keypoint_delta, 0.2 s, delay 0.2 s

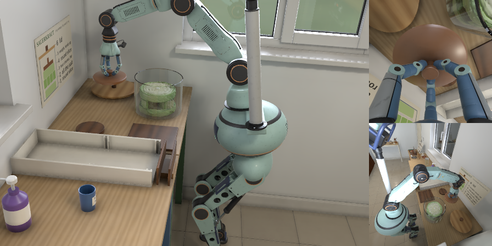R -309 738 1859, -1 100 -1, 37 0 -93, 18, tips 0 -16 146, 13 8 146, -16 10 147. Base. Camera 924, 2 47 88, 100 -5 0

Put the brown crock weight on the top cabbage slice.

R598450511509501484498500512t500520489i478488485m527483482
